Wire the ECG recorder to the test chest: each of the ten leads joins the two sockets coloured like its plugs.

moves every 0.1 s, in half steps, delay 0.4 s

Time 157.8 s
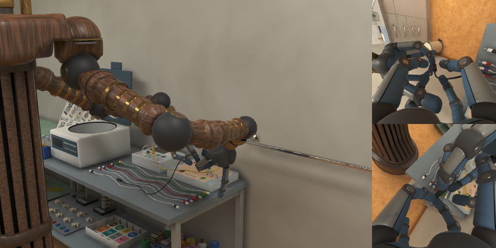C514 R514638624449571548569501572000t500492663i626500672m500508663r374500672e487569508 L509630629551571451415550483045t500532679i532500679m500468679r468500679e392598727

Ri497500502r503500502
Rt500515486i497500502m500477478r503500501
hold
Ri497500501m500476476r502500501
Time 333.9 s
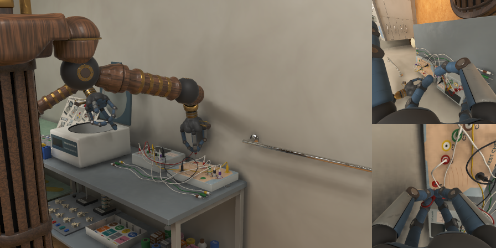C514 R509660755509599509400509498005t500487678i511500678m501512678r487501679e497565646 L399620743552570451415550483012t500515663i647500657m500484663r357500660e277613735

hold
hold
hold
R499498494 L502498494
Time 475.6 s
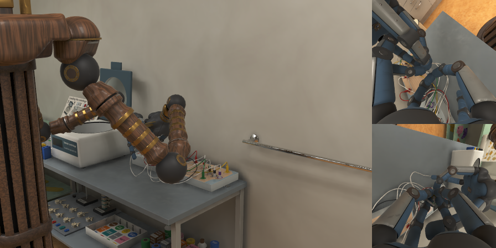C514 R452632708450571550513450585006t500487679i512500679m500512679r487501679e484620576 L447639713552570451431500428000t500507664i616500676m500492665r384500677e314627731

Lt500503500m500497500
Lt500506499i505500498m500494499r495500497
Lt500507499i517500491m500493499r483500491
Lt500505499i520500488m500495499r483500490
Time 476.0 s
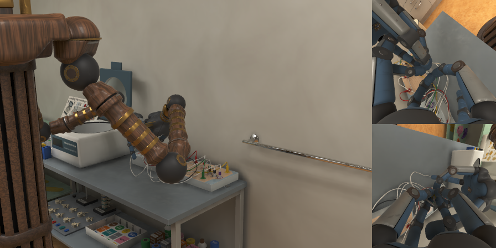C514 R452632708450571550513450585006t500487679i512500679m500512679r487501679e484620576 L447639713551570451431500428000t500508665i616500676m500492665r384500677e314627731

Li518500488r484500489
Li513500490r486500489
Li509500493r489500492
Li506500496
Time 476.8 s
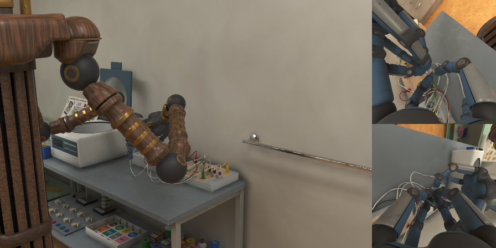C514 R452632708450571550513450585006t500487679i513500679m500512679r487501679e484620576 L447640713551570451431500428013t500516663i639500663m500484663r356500659e314627731

R508500489t500528480i462500470m500459468r536499471 L476500520i508500493
R519498479 L470488525i501500499
R538498473501494496500 L463476532i497500502
R556502473501484491500 L459472537i496500503
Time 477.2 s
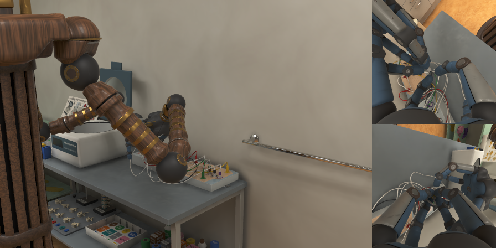C514 R452632708450571550513450585005t500487679i512500679m500512679r487501678e484620576 L445641714551571451431500428013t500516663i645500658m500484663r355500658e312627731

R568506487502470487500 L460474536503502500500i498500502
R574510506502458480500t500532477i457500464m500455462r541499465e568434538 L459476530505506496500e474484516
R574512523504448473500t500535473i454500458m500451456r544499459e576420563 L449476530512516489500e464482514
R573510532506442470500t500538469i450500452m500448450r548499454e567416579 L434472534518528481500
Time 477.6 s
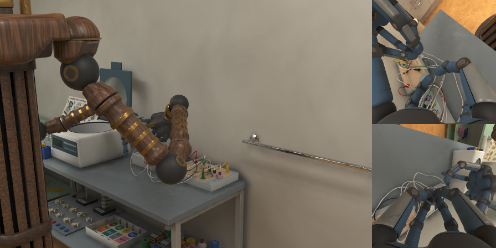C514 R459632704450572548509449585006t500487679i513500679m500512679r487501679e486618572 L438637720552570451431500428013t500516663i647500656m500484663r354500657e307626732

R571508535506440470500e555418588 L417464542524538476500
R571508535506440470500e544422590 L403458547531544470500
R571510535506440467500t500537470e534424587 L402458549534544470500
R571512535506442467500e523428585 L407460545530542472500
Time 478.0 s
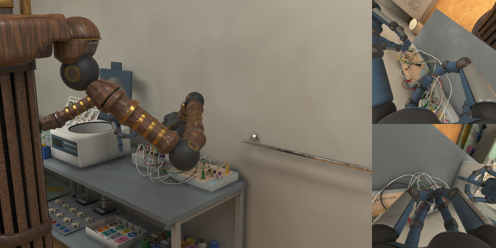C514 R475635706448579533472448581005t500488679i512500679m500512679r487501678e501602584 L428632728552571452425510434013t500516663i646500657m500484663r354500657e298623733

R572512533506442467500e516434582 L429468535522534479500
R573512532507440469500e509440577 L452480523516524487500
R573514532507440469500e504444571 L475490512509512494500
R573514532506440467500 L492494501
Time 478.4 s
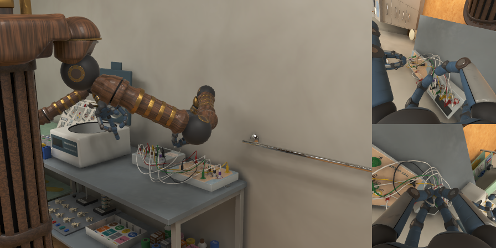C514 R491638713456589514429456555005t500488679i512501679m500512679r487501678e508586603 L408623738553570452415540465013t500516663i646500657m500484663r354500657e284618732

R573514529506440467500 L500498497500502500500
R571516528507442469500 L500498497
R563524525508448471500
R551534518506458475500
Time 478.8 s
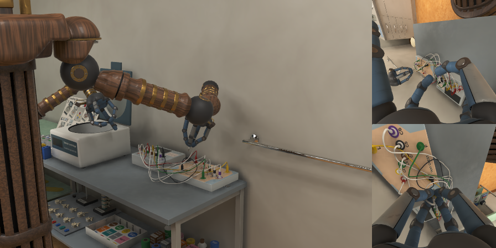C514 R508641721472596502405472514005t500488679i512501679m500512679r487501678e509573618 L399620743552570452415551483013t500516663i646500657m500484663r354500657e280616732

R534548511505472482500e491504520
R519558504502484490500
R508560499502494494500
R501554496
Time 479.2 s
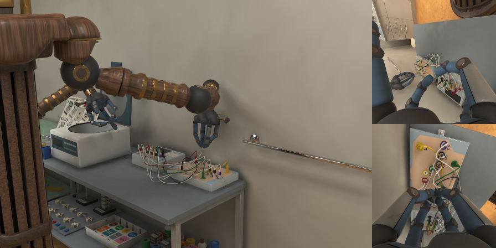C514 R523646728493600498404492472005t500488679i512501679m500512679r487501678e507569627 L399620743552570451415550483013t500516663i646500657m500484663r354500657e280616733

R498536496t500536472i452499456m500450454r545499458
R498516496t500531478i458499465m500455463r540499466
R498506496t500528481i462500470m500459468r536499471
hold
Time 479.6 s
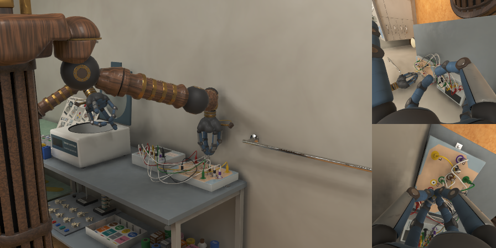C514 R527658730499600499408499462005t500488679i512501679m500512679r487501678e505573629 L399620743552570451415550483013t500516663i646500657m500484663r354500657e280616733

hold
hold
hold
hold
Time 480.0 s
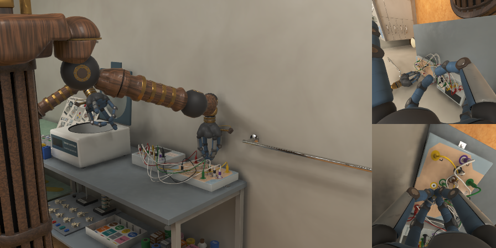C514 R527662729500600499407499462005t500487679i513500679m500513679r487501678e505574629 L399620743552570451415550483013t500516663i646500657m500484663r354500657e280616733

L501498496
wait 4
R500500497
R500506497
R500512497
R500516497
R500518497
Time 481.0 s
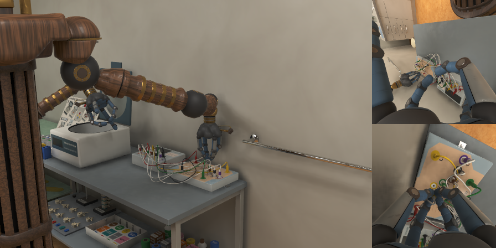C514 R527662729500600500407500462006t500487679i513500679m500513679r487501678e505574629 L399620743552570451415550483013t500516663i646500657m500484663r354500657e280616733

R500520497
R499522494
R499524494t500532477i457500464m500455462r541499465
R500524497i458500465m500455463r540499466
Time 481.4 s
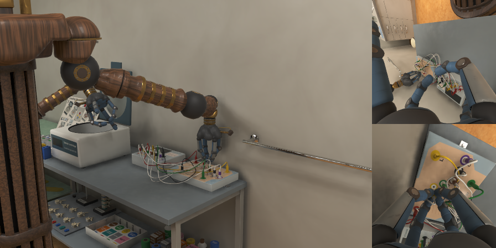C514 R527665730500600500407499462006t500487679i513500679m500512679r487501678e503576629 L399620743552570451415550483013t500516663i646500657m500484663r354500657e280616733

R498526496i457500464m500455462r541499465
R498526496t500535473i454500458m500451456r544499460e491506513
R498530496t500538469i450500452m500448450r548499454
R500528497
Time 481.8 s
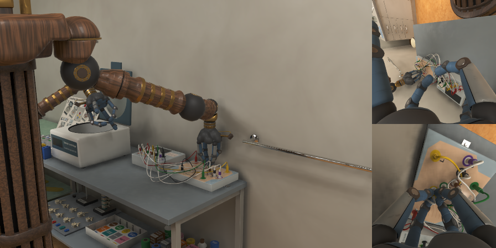C514 R527669729500600500407500462005t500487679i512500679m500512679r487501678e502578630 L399620743552570451415550483013t500516663i646500657m500484663r354500657e280616733

R498528496t500537470i451499453
R498528496
hold
hold
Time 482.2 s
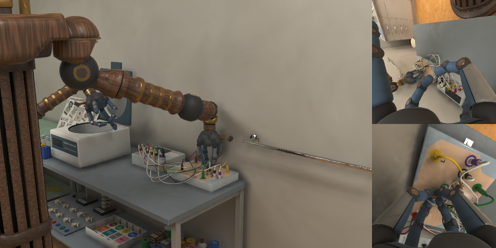C514 R527672730500600500407500462005t500488679i512501678m500512679r487501678e502578631 L399620743552570451415551483013t500516663i646500657m500484663r354500657e280616733

R499520494t500532475i456499460m500453458r542499461
R499512494t500510489i481499482m500479481r518499483
R499506494t500483499i514500498m500514497r486499498
R500498497t500479500i527500501m500527500r473499501
R500492497t500471503i531501504m500531503r470500504
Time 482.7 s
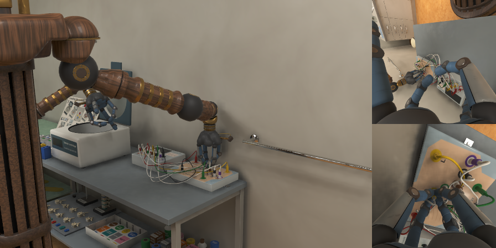C514 R527672730500600500407500462005t500488678i512500678m500512679r487501678e501578631 L399620743552570451415551483013t500516663i646500657m500484663r354500657e280616733

Rt500484502i521500503m500527503r473500504
R498494496t500493501i507500501m500518501r482500502
R501488498t500497501i499500500
R500470500m499505501r501500500
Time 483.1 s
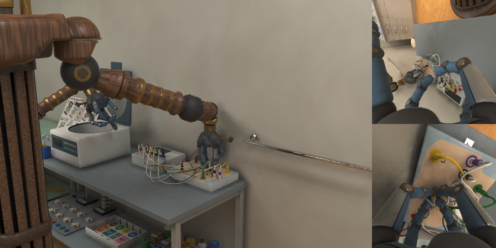C514 R527672730500600499407499462038t500470677i529500677m500528676r472500676e502578630 L400620743552570451415550483013t500516663i646500657m500484663r354500657e280616733

R500450500m499500501r508500500
R501426498m500493501r509500500e514464500
R502410497m501490500e518456498
R499408492m501491500r503500500e518458495
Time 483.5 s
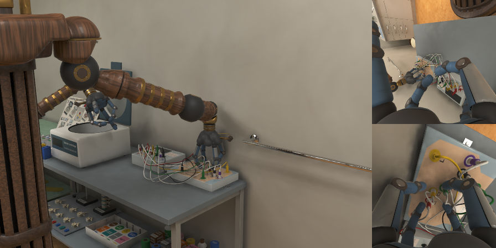C514 R527670729500600500407500463070t500460679i541500679m500550678r450500679e503578629 L399620743552570451415550483013t500516663i646500657m500484663r354500657e280616733

R490420486e515468489
R473440466e519482467
R451460444t500501500e522496445
R436470421e523506426
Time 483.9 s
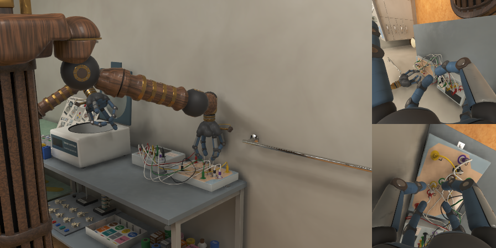C514 R527655729500600500407500463064t500460679i539500678m500543679r459500679e507570626 L399620743552570451415550483013t500516663i646500657m500484663r354500657e280616733

R424470407e520512416
R417472402e515514415
R415474401e511512422
R415472401e507510427
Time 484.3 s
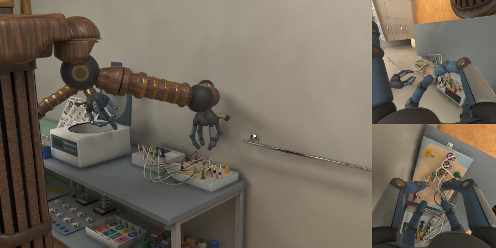C514 R519643721501600500407501462061t500459679i539500678m500540679r460500679e513568613 L399620743552570451415550483013t500516663i646500657m500484663r354500657e280616733

R415472401e503512429
R414474403e502510435
R418474405e500506441
R430476419e499504453
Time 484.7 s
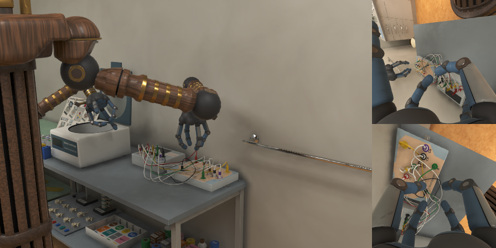C514 R501637700501600501407501462060t500460679i539500678m500540679r460500679e516570594 L399620743552570451415550483013t500516663i646500657m500484663r354500657e280616733

R444482436e504484466
R464490460e509468484
R482494477e509468494
Re506482499
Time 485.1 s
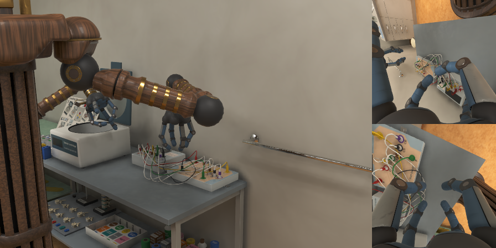C514 R484631679501600501407501462060t500460679i539500678m500540679r460500679e516572579 L399620743552570451415550483013t500516663i646500657m500484663r354500657e280616733

hold
hold
hold
hold
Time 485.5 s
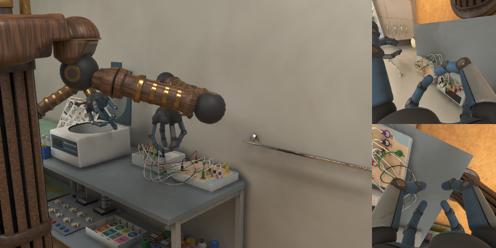C514 R477629672500600500407500462060t500460679i539500678m500540679r460500679e518566576 L399620743552570451415550483013t500516663i646500657m500484663r354500657e280616733

hold
hold
hold
hold
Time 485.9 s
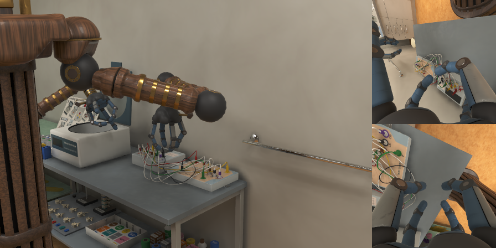C514 R477629672500600500407500462060t500460679i539500678m500540679r460500679e518566576 L399620743552570451415550483013t500516663i646500657m500484663r354500657e280616733

hold
hold
hold
hold
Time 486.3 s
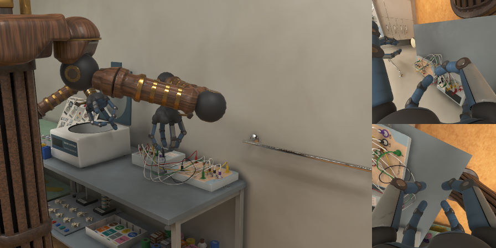C514 R477629672500600500407500462060t500460679i539500678m500540679r460500679e518566576 L399620743552570451415550483013t500516663i646500657m500484663r354500657e280616733

hold
hold
hold
hold
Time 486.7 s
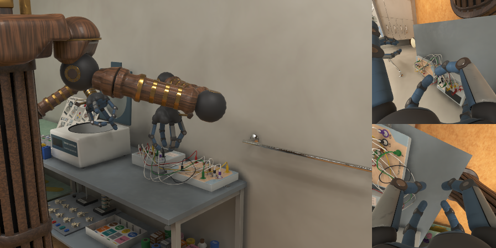C514 R477629672500600500407500462060t500460679i539500678m500540679r460500679e518566576 L399620743552570451415550483013t500516663i646500657m500484663r354500657e280616733

done
